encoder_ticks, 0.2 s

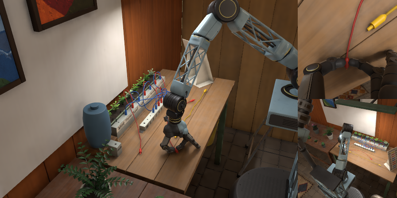R joints -15 50 30 107 141 -35 20, 555 395 807, -3 1 -100, -65 -76 2, 6, tips 0 -16 157, 30 114 166, 0 13 160, -30 113 167. Torso joints 509. Base. Camera 168 1403 1750, 40 -76 -51, -90 -44 -3
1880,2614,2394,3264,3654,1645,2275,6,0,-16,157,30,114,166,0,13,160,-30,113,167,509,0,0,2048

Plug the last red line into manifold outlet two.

1889,2597,2403,3274,3657,1646,2274,0,0,-14,156,30,111,168,0,8,157,-30,117,164,509,0,0,2048
